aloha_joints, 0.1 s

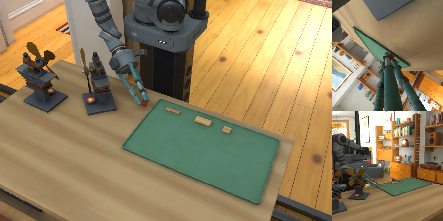R joints -58 123 61 135 48 59 -122, 367 136 48, 42 74 -52, -27 -45 -85, 25. Torso joints 789. Base. Camera 1232 650 899, -67 -32 -67, -46 89 3
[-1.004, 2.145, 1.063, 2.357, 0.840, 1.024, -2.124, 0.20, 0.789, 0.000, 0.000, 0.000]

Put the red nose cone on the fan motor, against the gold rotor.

[-1.000, 2.144, 1.058, 2.360, 0.833, 1.028, -2.122, 0.14, 0.789, 0.000, 0.000, 0.000]
